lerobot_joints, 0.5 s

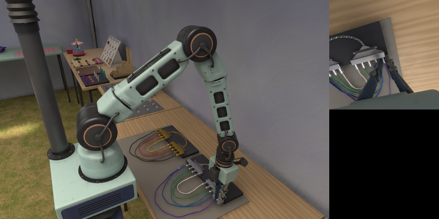R joints 9 49 -6 116 20 16 -33, 433 -101 42, 0 1 -100, 1 -100 -1, 13. Torso joints 447. Base. Camera -48 -586 791, 40 79 -47, 89 -46 -1
{"j1.pos": 8.7, "j2.pos": 49.3, "j3.pos": -6.5, "j4.pos": 116.0, "j5.pos": 20.0, "j6.pos": 16.1, "j7.pos": -32.7, "grip.pos": 10, "t1.pos": 446.6, "forward.pos": 0.0, "left.pos": 0.0, "turn_left.pos": 0.0}

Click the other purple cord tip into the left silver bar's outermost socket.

{"j1.pos": 1.2, "j2.pos": 42.8, "j3.pos": -9.0, "j4.pos": 120.0, "j5.pos": 19.2, "j6.pos": 18.8, "j7.pos": -28.5, "grip.pos": 12, "t1.pos": 446.6, "forward.pos": 0.2, "left.pos": 0.0, "turn_left.pos": 0.0}
